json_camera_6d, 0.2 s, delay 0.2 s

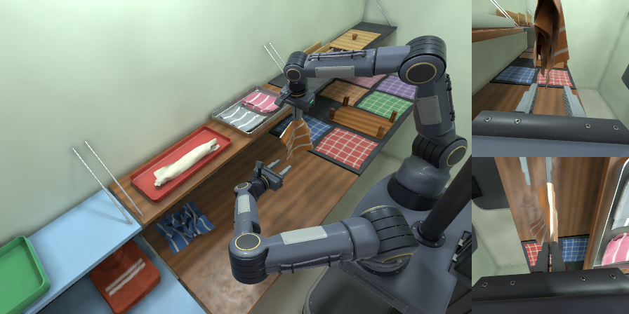R 228 -150 972, 20 55 81, -74 -46 49, 3. L 187 35 1045, 69 -44 57, 72 42 -55, 44. Base. Camera 1013, -10 -72 -69
{"right": {"position": [0.228, -0.150, 0.972], "rotation": [-0.648, 0.694, -0.315, -0.736, -0.463, 0.494], "gripper": 0.003}, "left": {"position": [0.187, 0.035, 1.045], "rotation": [0.004, -0.792, -0.610, 0.723, 0.424, -0.545], "gripper": 0.044}, "base": [0.000, 0.000, 0.000]}

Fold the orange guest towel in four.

{"right": {"position": [0.228, -0.150, 0.972], "rotation": [-0.647, 0.695, -0.315, -0.737, -0.462, 0.493], "gripper": 0.001}, "left": {"position": [0.189, 0.040, 1.050], "rotation": [-0.025, -0.774, -0.632, 0.723, 0.423, -0.547], "gripper": 0.043}, "base": [0.000, 0.000, 0.000]}
